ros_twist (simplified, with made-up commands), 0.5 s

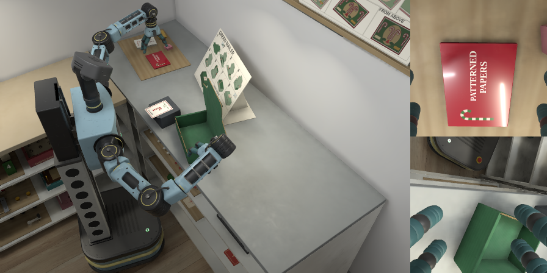R 394 -317 164, -27 51 -82, -39 72 57, 63, tips 18 -39 131, 19 40 131, -19 40 131, -19 -40 131. L 427 622 82, 0 -1 -100, 99 15 0, 112, tips 19 66 131, 19 -66 131, -19 -66 131, -19 66 131. Base. Camera 124 -1299 1394, 20 65 -73, 95 -31 -2

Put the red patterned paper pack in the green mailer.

right_twist: {linear: {x: 0.000, y: 0.000, z: 0.000}, angular: {x: 0.00, y: 0.00, z: 0.00}}
right_gripper: {position: 0.063}
right_thumb: {thumb_x: 0.000, thumb_y: 0.000, thumb_z: 0.000}
right_index: {index_x: 0.000, index_y: 0.000, index_z: 0.000}
right_middle: {middle_x: 0.000, middle_y: 0.000, middle_z: 0.000}
right_ring: {ring_x: 0.000, ring_y: 0.000, ring_z: 0.000}
left_twist: {linear: {x: 0.006, y: -0.055, z: -0.101}, angular: {x: 0.02, y: 0.01, z: 0.00}}
left_gripper: {position: 0.112}
left_thumb: {thumb_x: 0.000, thumb_y: 0.000, thumb_z: 0.000}
left_index: {index_x: 0.000, index_y: 0.000, index_z: 0.000}
left_middle: {middle_x: 0.000, middle_y: 0.000, middle_z: 0.000}
left_ring: {ring_x: 0.000, ring_y: 0.000, ring_z: 0.000}
cmd_vel: {linear: {x: 0.000, y: 0.000}, angular: {z: 0.000}}
